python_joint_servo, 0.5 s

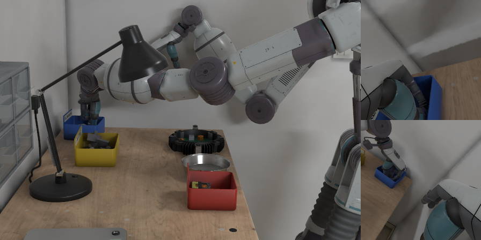R joints 33 11 11 116 17 -107 -9, 645 -321 207, 0 0 -100, 99 10 0, 119, tips 21 -14 152, 30 130 154, 6 130 155. L joints 67 -1 -44 38 58 -59 -38, 875 -114 28, 0 0 -100, -52 85 0, 7, tips 22 -39 153, 24 -77 155, 9 -55 81. Torso joints 568. Base. Camera 396 1662 567, 8 -96 -27, -100 -9 3
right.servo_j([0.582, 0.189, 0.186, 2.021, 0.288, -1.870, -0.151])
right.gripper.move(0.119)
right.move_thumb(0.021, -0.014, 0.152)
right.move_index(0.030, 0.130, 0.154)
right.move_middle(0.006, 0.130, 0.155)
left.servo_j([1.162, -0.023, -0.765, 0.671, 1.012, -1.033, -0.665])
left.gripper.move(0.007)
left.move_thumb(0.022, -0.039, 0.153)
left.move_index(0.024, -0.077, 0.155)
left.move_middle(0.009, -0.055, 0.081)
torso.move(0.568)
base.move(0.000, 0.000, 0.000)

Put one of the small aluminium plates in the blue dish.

right.servo_j([0.580, 0.189, 0.186, 2.019, 0.288, -1.869, -0.152])
left.servo_j([1.164, -0.022, -0.784, 0.658, 1.033, -1.018, -0.672])
left.gripper.move(0.010)
left.move_thumb(0.022, -0.037, 0.154)
left.move_index(0.024, -0.079, 0.155)
